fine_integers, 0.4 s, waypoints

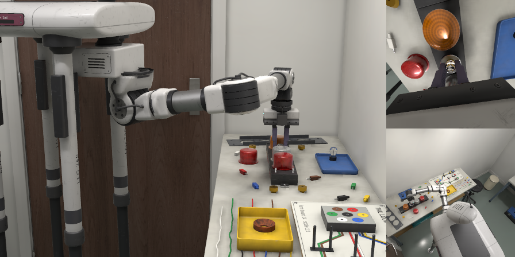R 637 278 919, 1 -1 -100, 97 26 0, 23. Base. Camera 906 -1405 1389, -31 92 -24, 95 32 0
63669,27805,91855,19108,24810,-43,2323,0,0,0

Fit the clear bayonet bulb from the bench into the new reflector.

63665,27801,91854,19134,24784,-36,3723,-3,-5,0
